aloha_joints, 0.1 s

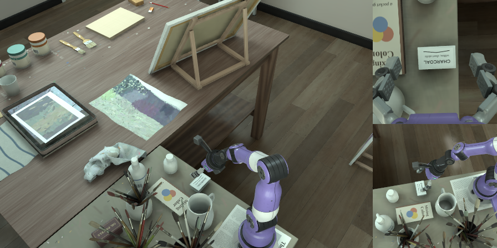R joints 27 -5 139 -16 15 161, 300 -76 112, 56 1 -83, 1 -100 0, 82. Camera -193 513 1142, 47 -51 -72, -75 -66 -3
[0.469, -0.090, 2.431, -0.271, 0.254, 2.807, 1.00]

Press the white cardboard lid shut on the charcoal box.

done
